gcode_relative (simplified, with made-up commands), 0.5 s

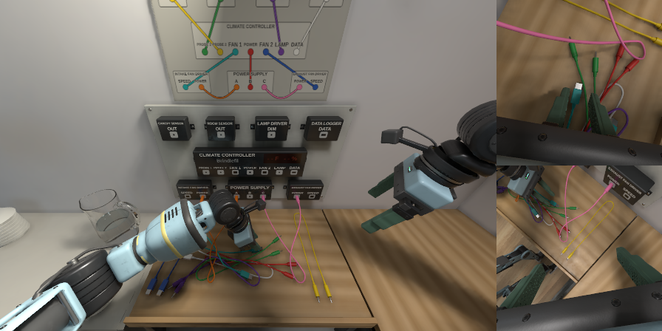R 428 -271 306, 22 29 -93, 80 -60 0, 110. L 500 -23 59, 8 -42 -90, -98 -18 0, 30. Base. Head 0 34. Camera 179 0 580, 83 0 -55, 0 -100 0

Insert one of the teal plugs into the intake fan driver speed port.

T2 G91 G1 X0.4 Y5.3 Z-38.1 A-2.6 B-0.5 C-2.4 S23.0
